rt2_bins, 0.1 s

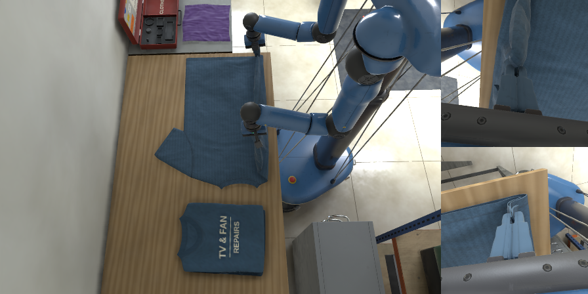R 306 -327 57, -18 0 -98, -98 0 18, 4. L 340 178 154, -15 0 -99, 99 1 -15, 3. Base. Camera 449 789 1499, 3 -39 -92, -100 1 -3

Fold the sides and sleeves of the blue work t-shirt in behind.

0 131 128 126 128 131 128 248 136 128 125 128 130 128 249 128 128 128
